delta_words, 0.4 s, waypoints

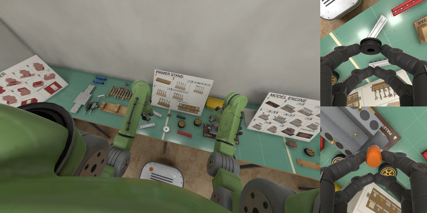R 367 720 312, 1 100 0, -86 0 -51, 16, tips 19 -15 146, 18 17 146, -18 6 143, -18 -6 143. L -89 657 337, -1 100 0, -70 -1 71, 26, tips 18 16 147, 18 -26 146, -18 -6 144, -18 7 144. Base. Camera 848, 0 85 52, 100 0 0

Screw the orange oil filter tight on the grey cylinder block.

R right 14 away 2 cw 49 close 15t500509497i500488496m500497499r500502499 L right 0 tipaway 0 close 16t500491496i500515496m500506497r500494497 B500500500
